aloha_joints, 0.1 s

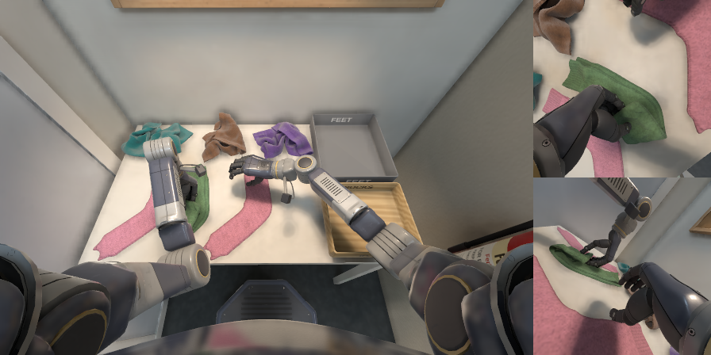R joints 21 32 -64 59 107 -45 -91, 494 89 865, 12 56 -82, 17 80 57, 50, tips 15 14 125, 21 79 126, 4 79 125, -13 80 122, -27 82 110. L joints -11 23 30 79 -13 -101 -34, 411 272 833, -62 16 -77, -74 20 64, 17, tips 15 -31 124, 21 -63 126, 4 -63 125, -13 -62 122, -28 -65 109. Torso joints 662. Base. Head 0 58. Camera 103 0 1509, 53 0 -85, 0 -100 0
[-0.196, 0.407, 0.518, 1.372, -0.223, -1.769, -0.587, 0.17, 0.015, -0.031, 0.124, 0.021, -0.063, 0.126, 0.004, -0.063, 0.125, -0.013, -0.062, 0.122, -0.028, -0.065, 0.109, 0.373, 0.559, -1.113, 1.036, 1.864, -0.792, -1.587, 0.53, 0.015, 0.014, 0.125, 0.021, 0.079, 0.126, 0.004, 0.079, 0.125, -0.013, 0.080, 0.122, -0.027, 0.082, 0.110, 0.662, 0.000, 0.000, 0.000, -0.001, 1.012]

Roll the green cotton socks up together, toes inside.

[-0.197, 0.403, 0.518, 1.381, -0.222, -1.775, -0.588, 0.17, 0.015, -0.031, 0.124, 0.021, -0.063, 0.126, 0.004, -0.064, 0.125, -0.013, -0.062, 0.122, -0.028, -0.065, 0.109, 0.373, 0.559, -1.113, 1.036, 1.864, -0.792, -1.587, 0.52, 0.015, 0.014, 0.125, 0.021, 0.079, 0.126, 0.004, 0.080, 0.125, -0.013, 0.080, 0.122, -0.027, 0.082, 0.110, 0.662, 0.000, 0.000, 0.001, -0.001, 1.012]
